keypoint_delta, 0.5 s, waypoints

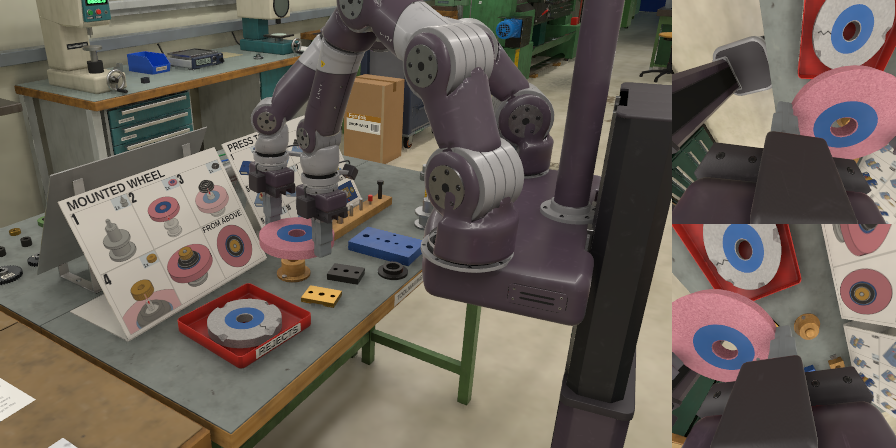R -134 525 1165, -2 100 1, -65 -2 76, 0. L -27 527 1039, 2 100 -3, -64 4 76, 0. Base. Camera 711, 0 42 91, 100 0 0

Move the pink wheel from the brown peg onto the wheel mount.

R504500498506500492501501498 L497496505495499506495500506 B460383499
